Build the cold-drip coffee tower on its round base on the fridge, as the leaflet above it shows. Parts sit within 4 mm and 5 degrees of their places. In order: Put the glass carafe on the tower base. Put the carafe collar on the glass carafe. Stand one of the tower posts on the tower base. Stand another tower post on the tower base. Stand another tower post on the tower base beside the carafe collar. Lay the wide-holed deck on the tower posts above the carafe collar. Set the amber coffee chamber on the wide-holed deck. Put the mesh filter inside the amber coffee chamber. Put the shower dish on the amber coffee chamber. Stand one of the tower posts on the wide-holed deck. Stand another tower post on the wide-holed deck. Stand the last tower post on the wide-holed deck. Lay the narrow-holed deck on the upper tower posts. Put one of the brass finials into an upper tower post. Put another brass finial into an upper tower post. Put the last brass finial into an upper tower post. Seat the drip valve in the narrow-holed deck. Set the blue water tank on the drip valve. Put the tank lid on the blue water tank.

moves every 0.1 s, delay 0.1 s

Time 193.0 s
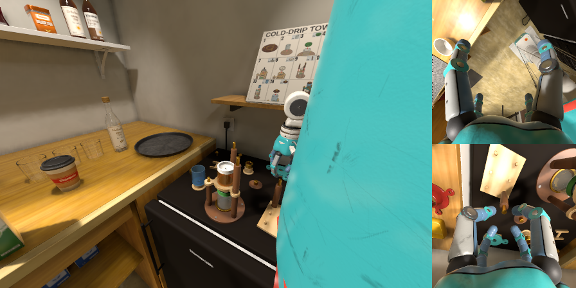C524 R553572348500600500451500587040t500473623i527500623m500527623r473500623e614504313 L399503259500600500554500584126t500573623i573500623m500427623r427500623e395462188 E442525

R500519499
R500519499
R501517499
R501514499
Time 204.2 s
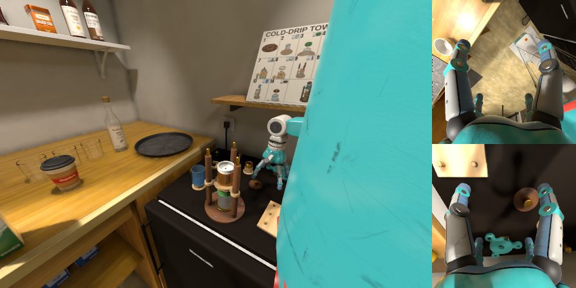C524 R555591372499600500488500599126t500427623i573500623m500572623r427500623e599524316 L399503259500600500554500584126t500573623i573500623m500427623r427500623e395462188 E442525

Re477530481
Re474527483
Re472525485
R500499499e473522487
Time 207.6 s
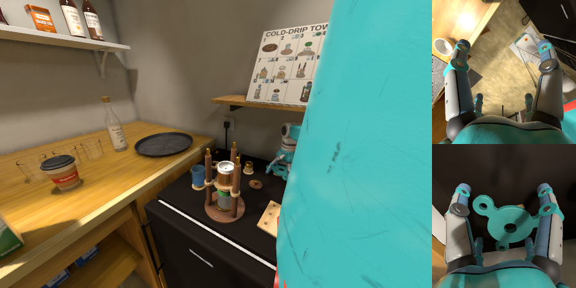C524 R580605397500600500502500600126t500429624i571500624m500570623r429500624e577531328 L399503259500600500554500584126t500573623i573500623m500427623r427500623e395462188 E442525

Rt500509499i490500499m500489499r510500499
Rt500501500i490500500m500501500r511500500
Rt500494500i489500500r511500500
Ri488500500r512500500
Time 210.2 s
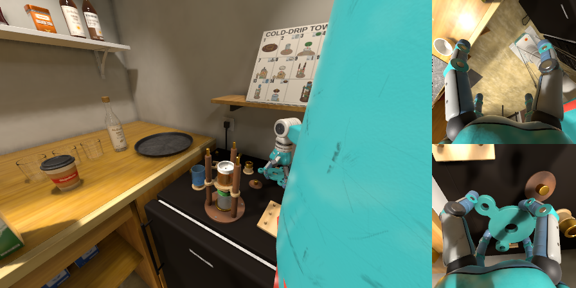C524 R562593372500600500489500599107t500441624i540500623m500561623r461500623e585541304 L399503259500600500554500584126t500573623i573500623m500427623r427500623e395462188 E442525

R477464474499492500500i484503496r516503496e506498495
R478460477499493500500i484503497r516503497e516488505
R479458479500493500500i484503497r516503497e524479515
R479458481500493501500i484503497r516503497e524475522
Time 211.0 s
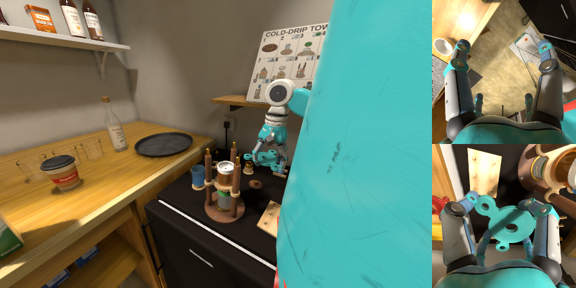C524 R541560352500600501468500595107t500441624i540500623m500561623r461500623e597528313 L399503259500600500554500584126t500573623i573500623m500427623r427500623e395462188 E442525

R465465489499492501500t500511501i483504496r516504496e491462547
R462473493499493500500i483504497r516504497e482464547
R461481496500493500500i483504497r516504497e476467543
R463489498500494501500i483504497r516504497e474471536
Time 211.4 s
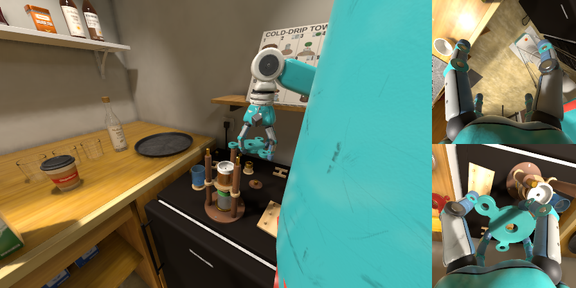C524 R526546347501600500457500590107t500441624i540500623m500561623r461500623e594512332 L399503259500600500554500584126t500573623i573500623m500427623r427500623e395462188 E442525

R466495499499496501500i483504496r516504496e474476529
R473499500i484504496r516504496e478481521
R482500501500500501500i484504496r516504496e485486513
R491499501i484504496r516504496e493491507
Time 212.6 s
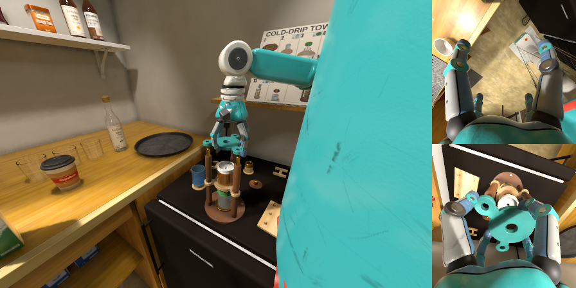C524 R509544346500600500451500587107t500440623i540500623m500561623r460500623e581499347 L399503259500600500554500584126t500573623i573500623m500427623r427500623e395462188 E442525

R501504499i483505496r516505497
R501504499i483505496m501480501r516505497
R501504499i483505496r516505497
R500504500i484505496r516505496
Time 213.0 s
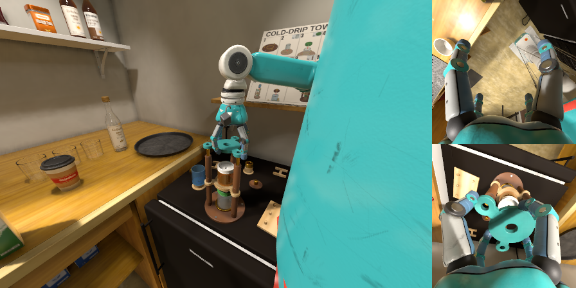C524 R509547346500600500450500587107t500440623i540500623m500561623r460500623e581500347 L399503259500600500554500584126t500573623i573500623m500427623r427500623e395462188 E442525

R500503500i484505496r516505496
R500502500t500509501i484505496r516505496
R501501499i484506497r516506497
Ri484506497r516506497
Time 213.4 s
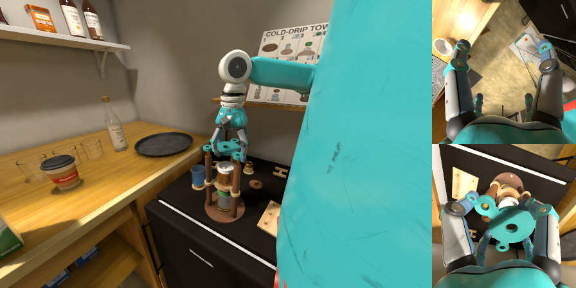C524 R509549346500600500450500587107t500440623i540500623m500561623r460500623e581501346 L399503259500600500554500584126t500573623i573500623m500427623r427500623e395462188 E442525

Ri484506497r516506497
Ri483506497r516506497
Ri483506496r516506496
R500503500i483506496r516506496
R500507500i483506496r516506496
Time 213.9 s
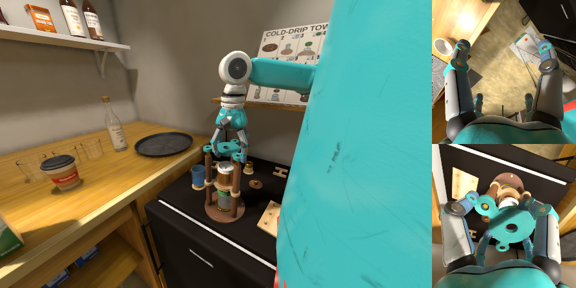C524 R509549346500600500450500587107t500440623i540500623m500561623r460500623e581501346 L399503259500600500554500584126t500573623i573500623m500427623r427500623e395462188 E442525

R501508499i483506496m501480501r515506497
R501507499i483506496m501480501r515506497
R501506500i483506496m501480501r515506497
R501504500i483506496m501480501r516506497
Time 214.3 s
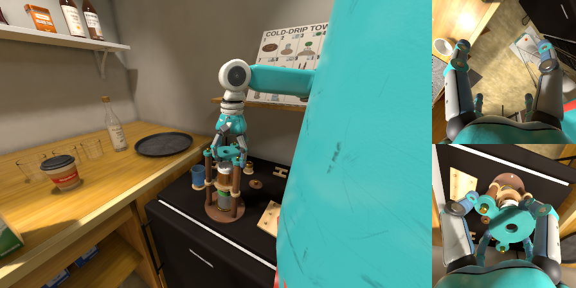C524 R509553346500600500450500587107t500440623i540500623m500561623r460500623e581503346 L399503259500600500554500584126t500573623i573500623m500427623r427500623e395462188 E442525

Ri484506496m501480501r516506497
R500500499i484506497m501480501r516506497
Ri484506497m501480501r516506497
Ri484506497m501480501r516506497
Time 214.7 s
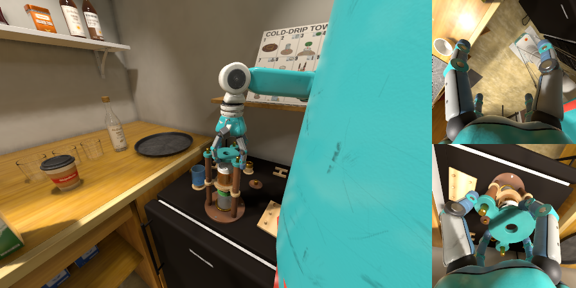C524 R509554346500600500450500587107t500440623i540500623m500561623r460500623e581504345 L399503259500600500554500584126t500573623i573500623m500427623r427500623e395462188 E442525

Rt500506501i488503498m500485501r512503498
Rt500502501i496502500m500495501r504502500
Rt500499500i501500500m500501500r499500500
Rt500498500i502500500m500502500r498500500
Rt500497500i503500500m500503501r497500500
R501499500t500496500i504500500m500504501r496500500
Rt500491499i520500500m500508500r480500500
Rt500491500i526500500r473500500
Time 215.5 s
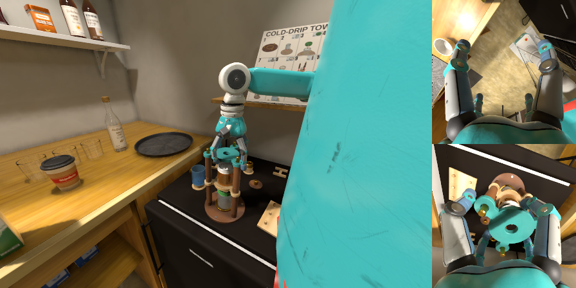C524 R509554346500600500450500587121t500434623i547500624m500568624r453500624e581504345 L399503259500600500554500584126t500573623i573500623m500427623r427500623e395462188 E442525

Rt500495499i522500499
Rt500499500m500502500
Rt500501500
Rt500502500
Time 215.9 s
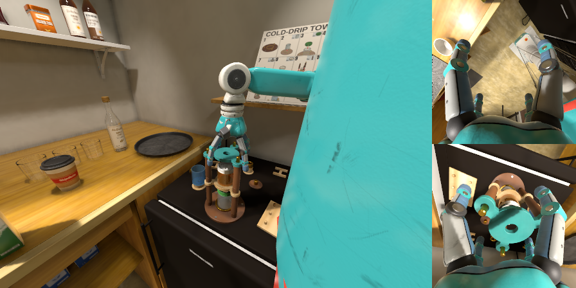C524 R509554346500600500450500587126t500428623i569500623m500573623r430500624e581504345 L399503259500600500554500584126t500573623i573500623m500427623r427500623e395462188 E442525

R501497499m500497500
R501490499
R500483500
R500479500
R501479500
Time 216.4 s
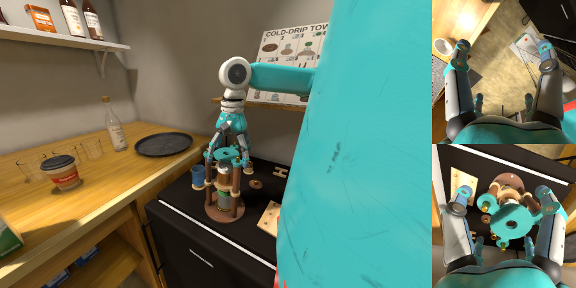C524 R509551346500600500450500587126t500430623i569500623m500570624r430500624e581502346 L399503259500600500554500584126t500573623i573500623m500427623r427500623e395462188 E442525

R501487499
hold
hold
hold
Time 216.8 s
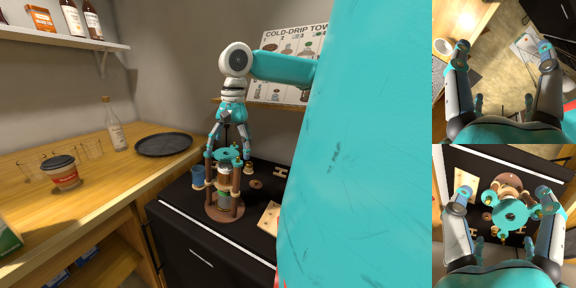C524 R509545346500600500450500587126t500431623i569500623m500570623r430500624e581499347 L399503259500600500554500584126t500573623i573500623m500427623r427500623e395462188 E442525

R506495501501502500500t500509500i491500500m500492500r507500500
R512491503502505500500t500512500i488500500m500488500r511500500
R516489504502507500500t500511500i488500500m500489500r510500500
R517489504502507500500t500507500i489500500m500490499r510500499
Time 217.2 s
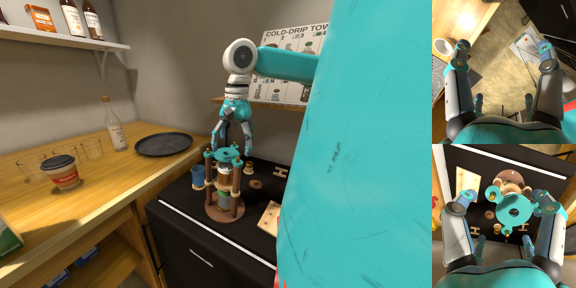C524 R513542347500600502456498590105t500441623i558500623m500559624r440500624e585496346 L399503259500600500554500584126t500573623i573500623m500427623r427500623e395462188 E442525

R511493503501504500500t500505500i488500500m500489499r510500499
Rt500504500i488500500m500489500r510500500
Rt500505500i488500500m500488500r512500500
Rt500507500i488500500m500487500r512500500
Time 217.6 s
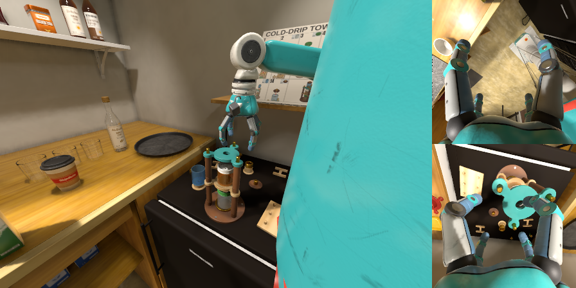C524 R516541348500600503459498591089t500447623i547500623m500549623r450500623e588495345 L399503259500600500554500584126t500573623i573500623m500427623r427500623e395462188 E442525

Rt500508500i488500500m500488500r512500500
Rt500509500i488500500m500488500r512500500
Rt500508500i489500500m500488500r512500500 B501500500
Rt500512500i495500500m500495500r511500500 B508500500
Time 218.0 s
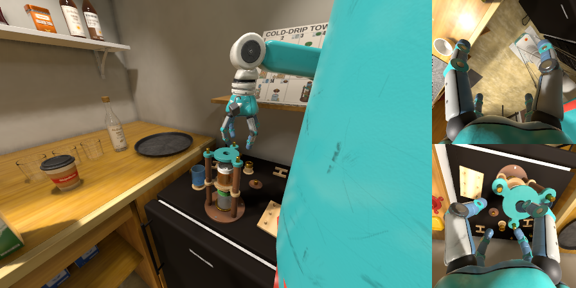C524 R516541348500600503459498591065t500456623i533500623m500535623r464500623e588495345 L399503259500600500554500584126t500573623i573500623m500427623r427500623e395462188 E442525

Rt500512500i496500500m500495500r506500500 B518500500
Rt500512500m500497500r504500500 B528500500
Rt500502499i493500498m500493498r506500498 B538500500
Rt500499500i499500500m500499500r501500500 B547500501
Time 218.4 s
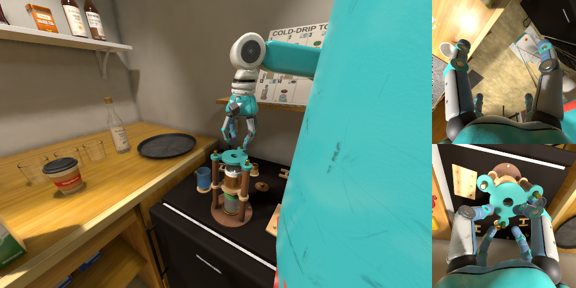C524 R516541348500600503459497591045t500470623i528500623m500529623r472500623e589495344 L399503259500600501554500584126t500573623i573500623m500427623r427500623e396462187 E442525

Rt500503499i497500499m500498499r503500499 B555500501
Rt500508498i493500498m500494498r507500498 B561500501
Rt500512497i487500495m500487496r514500495 B564500501
Rt500498501i503500501m500502501r498500501 B565500501
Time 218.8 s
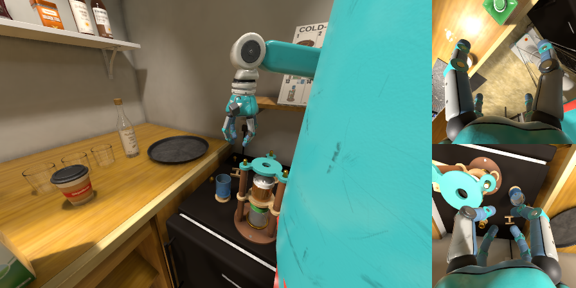C524 R516541348500600503459498591036t500474622i522500622m500524621r478500622e590495343 L399503259500600501554500584126t500573623i573500623m500427623r427500623e398462186 E442525

Rt500497502r493500502 B565500501
B562500501
B557500502
B551500502
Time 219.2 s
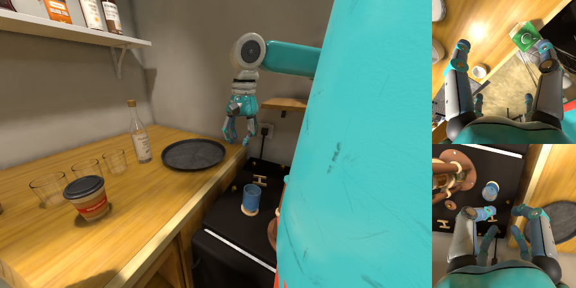C524 R516541348500600503459498591040t500473623i526500623m500526623r474500623e591494343 L399503259500600500554500584126t500573623i573500623m500427623r427500623e398462186 E442525

B542500502
B532500501
B522501500
B510501500
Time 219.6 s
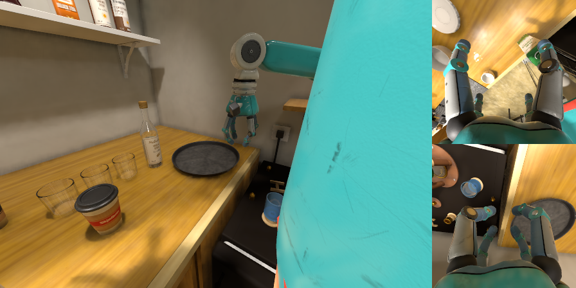C524 R516541348500600503459498591041t500473623i527500623m500527623r473500623e590494344 L399503259500600500554500584126t500573623i573500623m500427623r427500623e397461187 E442525

hold
hold
hold
hold
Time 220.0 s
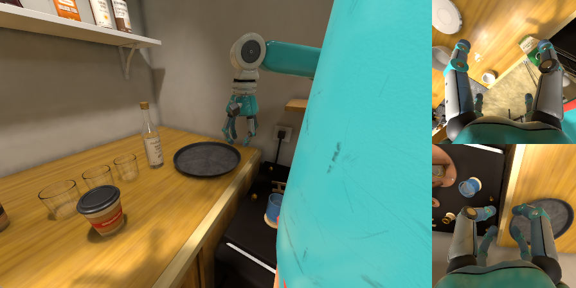C524 R516541348500600503459498591041t500473623i527500623m500527623r473500623e587495345 L399503259500600501554500584126t500573623i573500623m500427623r427500623e394462188 E442525

hold
hold
hold
hold
